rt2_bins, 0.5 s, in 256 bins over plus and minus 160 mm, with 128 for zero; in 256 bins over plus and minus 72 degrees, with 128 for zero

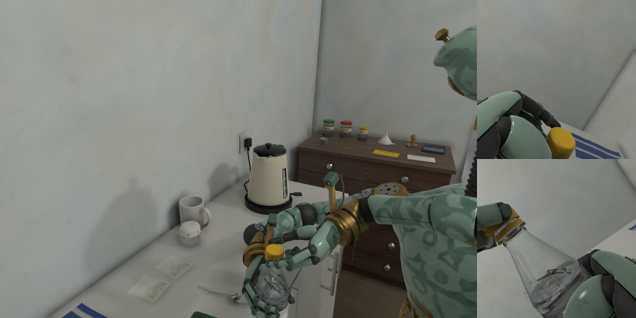R 464 12 136, -42 91 -8, 91 42 -2, 27, tips 8 18 102, 17 58 104, 2 57 106. L 473 -10 229, 88 -37 -31, -39 -92 0, 27, tips 13 -12 104, 13 -67 105, 6 -37 62. Camera 634 384 552, -23 -91 -34, -97 25 -1

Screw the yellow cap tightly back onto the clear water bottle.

0 128 129 128 128 128 128 215 128 128 128 128 128 128 128 128 128 130 128 128 128 128 151 174 128 129 128 128 128 128 127 128 128
